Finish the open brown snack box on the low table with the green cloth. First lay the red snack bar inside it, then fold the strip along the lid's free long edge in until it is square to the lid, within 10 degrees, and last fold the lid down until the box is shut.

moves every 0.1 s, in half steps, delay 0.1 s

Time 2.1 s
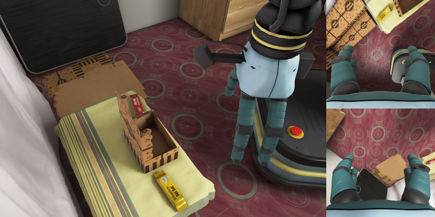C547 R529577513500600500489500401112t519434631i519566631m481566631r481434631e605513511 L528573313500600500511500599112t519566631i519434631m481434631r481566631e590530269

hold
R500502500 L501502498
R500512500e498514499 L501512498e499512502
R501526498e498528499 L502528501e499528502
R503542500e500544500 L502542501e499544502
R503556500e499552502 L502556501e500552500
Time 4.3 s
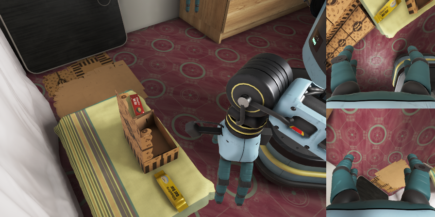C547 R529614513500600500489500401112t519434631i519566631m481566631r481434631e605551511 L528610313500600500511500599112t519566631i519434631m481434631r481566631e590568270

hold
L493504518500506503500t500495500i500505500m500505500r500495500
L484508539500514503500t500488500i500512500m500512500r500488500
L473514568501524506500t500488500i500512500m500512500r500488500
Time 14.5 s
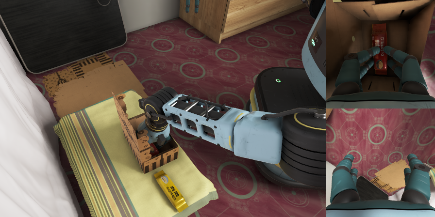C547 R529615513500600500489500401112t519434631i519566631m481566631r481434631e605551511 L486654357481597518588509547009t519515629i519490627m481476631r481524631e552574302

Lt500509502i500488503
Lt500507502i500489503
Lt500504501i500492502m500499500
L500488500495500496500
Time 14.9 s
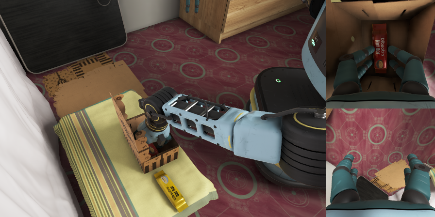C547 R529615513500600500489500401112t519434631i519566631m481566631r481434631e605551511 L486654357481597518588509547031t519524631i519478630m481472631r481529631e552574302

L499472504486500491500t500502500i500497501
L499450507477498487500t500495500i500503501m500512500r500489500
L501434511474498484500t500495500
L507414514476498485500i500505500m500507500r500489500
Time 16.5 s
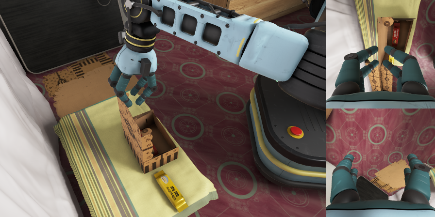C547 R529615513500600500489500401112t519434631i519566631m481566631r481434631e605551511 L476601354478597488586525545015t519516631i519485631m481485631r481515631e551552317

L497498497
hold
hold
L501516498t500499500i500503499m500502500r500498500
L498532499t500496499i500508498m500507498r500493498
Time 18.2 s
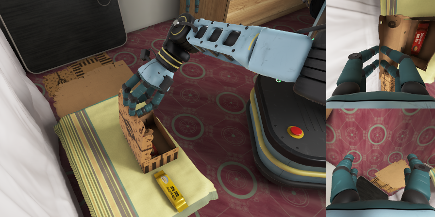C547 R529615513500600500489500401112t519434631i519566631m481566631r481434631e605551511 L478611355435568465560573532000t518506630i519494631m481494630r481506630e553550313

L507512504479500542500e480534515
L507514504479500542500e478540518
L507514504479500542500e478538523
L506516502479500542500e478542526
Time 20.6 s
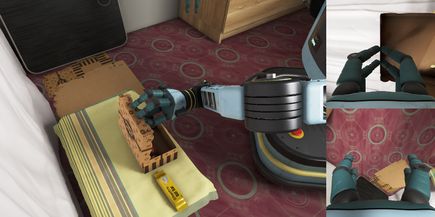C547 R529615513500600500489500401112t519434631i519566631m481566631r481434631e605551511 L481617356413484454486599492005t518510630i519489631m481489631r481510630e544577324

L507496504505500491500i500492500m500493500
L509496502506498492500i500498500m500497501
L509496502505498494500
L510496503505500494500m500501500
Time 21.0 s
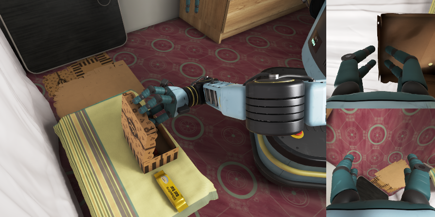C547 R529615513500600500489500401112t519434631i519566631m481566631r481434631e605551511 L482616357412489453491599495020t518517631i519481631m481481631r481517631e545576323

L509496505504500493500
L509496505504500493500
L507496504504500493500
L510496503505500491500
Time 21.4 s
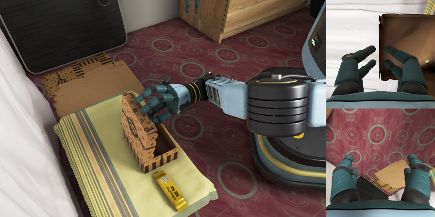C547 R529615513500600500489500401112t519434631i519566631m481566631r481434631e605551511 L483616358412494453495600497020t518517631i519482631m481482631r481517631e545575322

L512496505506500489500
L521494509507500485500
L530490514512500479500e503482490
L530480514516500471500e506466487
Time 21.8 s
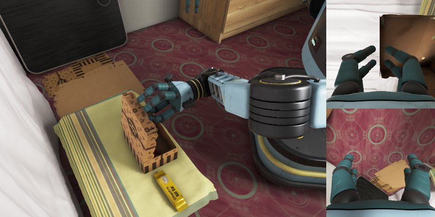C547 R529615513500600500489500401112t519434631i519566631m481566631r481434631e605551511 L486615359412502453502600501020t518517631i519482631m481482631r481517631e545573320

L524468512519498464500e509458476
L513456506522500461500e514460465
L503450500521500458500e517462457
L488454493521500458500e518468456
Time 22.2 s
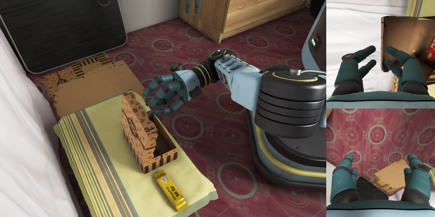C547 R529615513500600500489500401112t519434631i519566631m481566631r481434631e605551511 L490610361416529455525596514020t518518631i519482631m481482631r481518631e547567315

L475458487523500457500
L466464482524500458500
L461472478524500458500
L456482474523500459500
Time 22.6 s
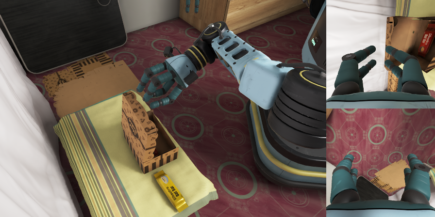C547 R529615513500600500489500401112t519434631i519566631m481566631r481434631e605551511 L486605359425552459546586524020t518518631i519482631m481482631r481518631e550563309

L452490473523500459500
L449500471523500459500
L448506472524502458500
L453518475524502458500
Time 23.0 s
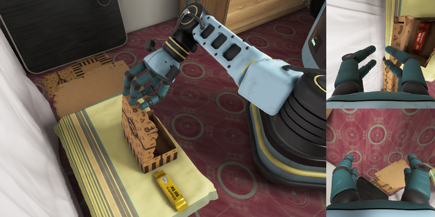C547 R529615513500600500489500401112t519434631i519566631m481566631r481434631e605551511 L478604355441574468565568535020t518517631i519482631m481482631r481518631e550564308

L462530479523502459500
L479540488522500461500
L500544497519500464500
L530542514514500473500
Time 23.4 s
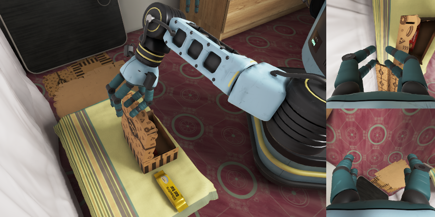C547 R529615513500600500489500401112t519434631i519566631m481566631r481434631e605551511 L472610352461590479579545542020t518517631i519482631m481482631r481518631e548567311

L555538527508500484500
L572540536
L575546538
L572556536
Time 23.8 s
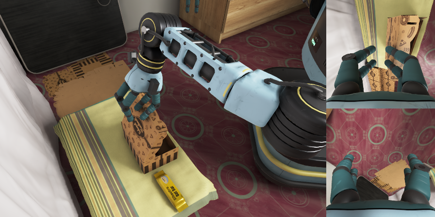C547 R529615513500600500489500401112t519434631i519566631m481566631r481434631e605551511 L483618358469594483583535544019t518517631i519482631m481482631r481517631e549570308

L564564532
L555570527
L548574524502500501500e500522497
L543568520499500504500e501520496
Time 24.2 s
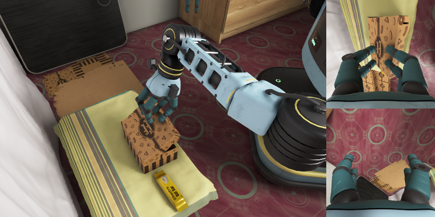C547 R529615513500600500489500401112t519434631i519566631m481566631r481434631e605551511 L492629363469594483583535544019t518517631i519482631m481482631r481517631e549575307

L540560517498500506500
L531550515494500511500
L522544511493500515500
L515540507491500521500
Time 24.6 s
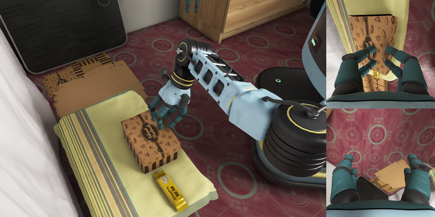C547 R529615513500600500489500401112t519434631i519566631m481566631r481434631e605551511 L498639365464591480580541543019t518517631i519482631m481482631r481517631e549578307

L511536506487500525500
L507534504483500530500
L504530501482500534500
L503522500482502534500
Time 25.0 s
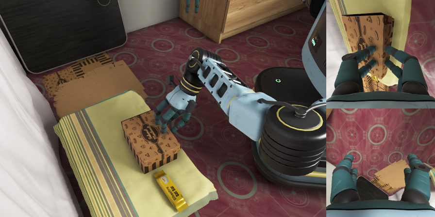C547 R529614513500600500489500401112t519434631i519566631m481566631r481434631e605551511 L499644366452583474573555539020t518517631i519481631m481482631r481517631e548580310

L498520499483502533500
L498518499486500530500i500502500
L498516496484500529500t500499500i500505499m500504499r500496499
L498516496486500527500t500496499i500510497m500509497r500492497e493508528
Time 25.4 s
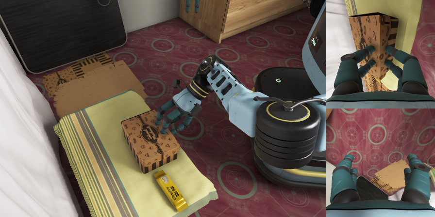C547 R529615513500600500489500401112t519434631i519566631m481566631r481434631e605551511 L499645366435567465559574532022t518517630i519479631m481479631r481517631e547582314

L498516496487500525500m500510497
L497512497492500516500r500494498
hold
hold
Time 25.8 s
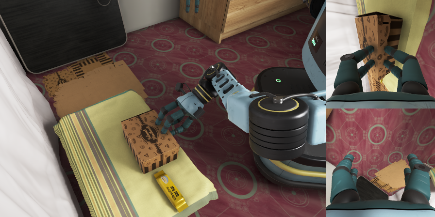C547 R529615513500600500489500401112t519434631i519566631m481566631r481434631e605551511 L499646366427557462550582527020t518515630i519478631m481478631r481514629e546583318

Lr500496500
hold
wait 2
L498506496i500509498m500509498r500497500
L500504497t500499500i500503499m500503499r500499500
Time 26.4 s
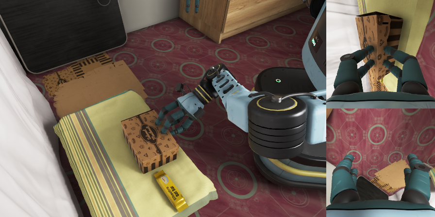C547 R529615513500600500489500401112t519434631i519566631m481566631r481434631e605551511 L499646366427557462550582527021t518515630i519478632m481478631r481514630e546583318

L500502497t500501500i500499500m500499500r500501500
Lt500504500i500498500m500497500r500504500
L500498497t500506500i500496499m500496499r500506500
L501496498t500519501i500486499m500486499r500521501
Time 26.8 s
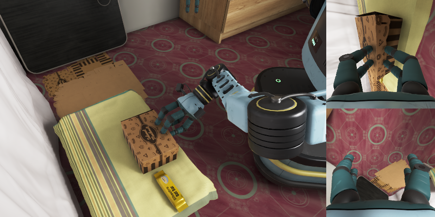C547 R529615513500600500489500401112t519434631i519566631m481566631r481434631e605551511 L499646366427557462550582527027t518518630i519474632m481474631r481516630e546583318

L510492503t500528501i500472498m500472498r500537499
L521486509t500536501i500466499m500466499r500546498
L529474516501500496500t500532501i500472500m500470500r500536500
L530460514505500491500i500481500r500521500
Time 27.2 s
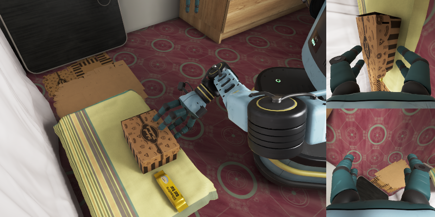C547 R529615513500600500489500401112t519434631i519566631m481566631r481434631e605551511 L502644368428558462552581527103t518559632i519440631m481439631r481562631e546583318

L522436511509500479500t500511499r500508500
Re498498499 L513412506514498470500e508454465
L506396502519498464500i500499500e512448460
L503388503522500461500e515446460
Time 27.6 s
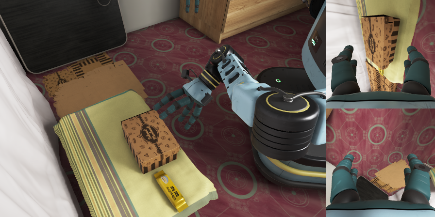C547 R529614513500600500489500401112t519434631i519566631m481566631r481434631e605551511 L505630369439573467564569534112t518566631i519434631m481434631r481566631e547576313

L502386501521500458500e514454467
L502388501521500458500e512456479
L504402501519500464500
L504420501516500471500
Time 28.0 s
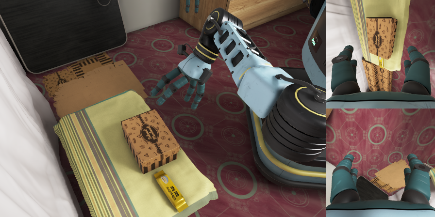C547 R529615513500600500489500401112t519434631i519566631m481566631r481434631e605551511 L506612370458588477577548541112t518566631i519434631m481434631r481566631e549569309

L503450500511500483500
hold
hold
L501496498500500500500
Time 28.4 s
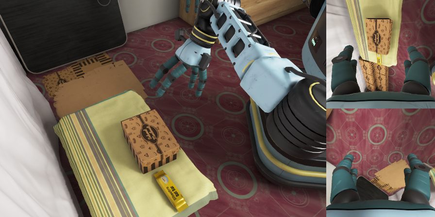C547 R529615513500600500489500401112t519434631i519566631m481566631r481434631e605551511 L506608370463591480580542543112t518566631i519434631m481434631r481566631e550567308

hold
hold
L500500500
hold
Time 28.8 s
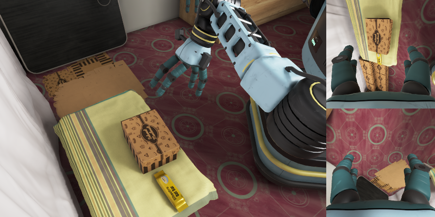C547 R529615513500600500489500401112t519434631i519566631m481566631r481434631e605551511 L506608370463591480580542543112t518566631i519434631m481434631r481566631e550567308

hold
hold
hold
hold
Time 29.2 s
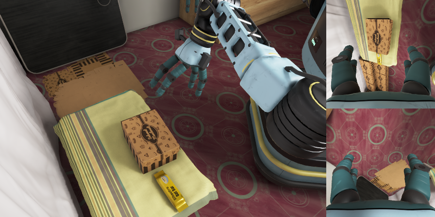C547 R529615513500600500489500401112t519434631i519566631m481566631r481434631e605551511 L506608370462591480580542543112t518566631i519434631m481434631r481566631e550567308

done
